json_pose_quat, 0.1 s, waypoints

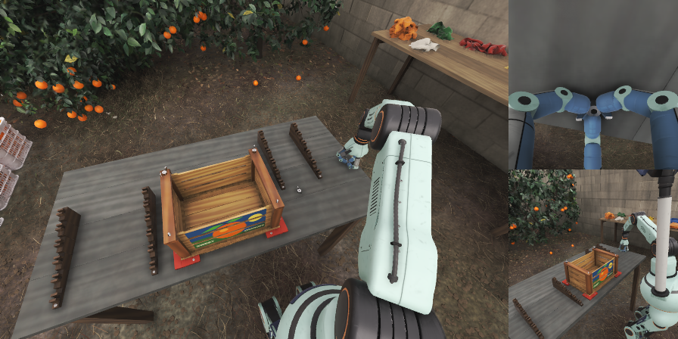R 475 -422 0, 0 0 -100, 97 -26 0, 10, tips 0 -12 132, 12 6 132, -12 6 132. Base. Head -18 52. Camera 44 186 721, 59 -20 -79, -32 -95 0
{"arm": {"position": [0.475, -0.422, 0.000], "rotation": [0.002, 0.793, 0.609, -0.001], "gripper": 0.010, "thumb": [0.000, -0.012, 0.132], "index": [0.012, 0.006, 0.132], "middle": [-0.012, 0.006, 0.132]}, "base": [0.000, 0.000, 0.000], "head": [-0.322, 0.905]}

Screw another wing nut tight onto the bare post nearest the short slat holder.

{"arm": {"position": [0.471, -0.413, 0.015], "rotation": [0.000, 0.791, 0.612, 0.001], "gripper": 0.000, "thumb": [0.000, -0.008, 0.129], "index": [0.005, 0.003, 0.128], "middle": [-0.005, 0.003, 0.128]}, "head": [-0.307, 0.903]}
